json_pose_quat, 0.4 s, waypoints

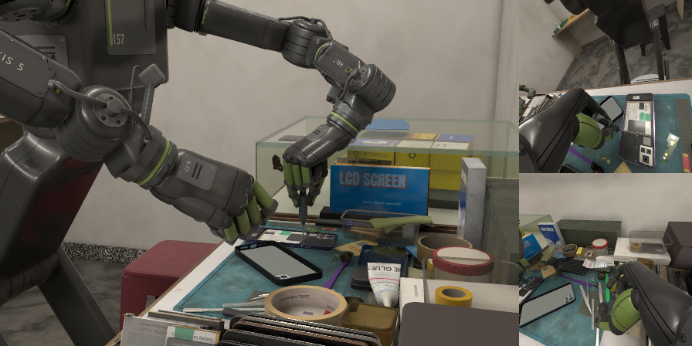R 370 -243 135, 0 65 -76, 100 0 0, 16, tips 17 25 107, 17 69 108, 6 44 74, -10 40 66, -21 39 59. L 386 54 92, -7 5 -100, 81 58 -3, 2, tips 17 -34 124, 16 -56 126, 6 -45 62, -10 -44 55, -20 -38 54. Base. Camera 609 -901 349, -29 93 -21, 95 30 -1
{"right": {"position": [0.370, -0.243, 0.135], "rotation": [0.242, -0.664, -0.664, -0.244], "gripper": 0.016, "thumb": [0.017, 0.025, 0.107], "index": [0.017, 0.069, 0.108], "middle": [0.006, 0.044, 0.074], "ring": [-0.010, 0.040, 0.066], "little": [-0.021, 0.039, 0.059]}, "left": {"position": [0.386, 0.054, 0.092], "rotation": [0.041, -0.458, -0.888, -0.006], "gripper": 0.002, "thumb": [0.017, -0.034, 0.124], "index": [0.016, -0.056, 0.126], "middle": [0.006, -0.045, 0.062], "ring": [-0.010, -0.044, 0.055], "little": [-0.020, -0.038, 0.054]}, "base": [0.000, 0.000, 0.000]}

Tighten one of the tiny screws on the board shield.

{"right": {"rotation": [0.244, -0.666, -0.662, -0.241], "middle": [0.006, 0.045, 0.073], "little": [-0.021, 0.040, 0.059]}, "left": {"position": [0.386, 0.054, 0.086], "rotation": [0.041, -0.459, -0.887, -0.007], "gripper": 0.000, "thumb": [0.018, -0.052, 0.118], "index": [0.020, -0.036, 0.118], "little": [-0.020, -0.038, 0.055]}}
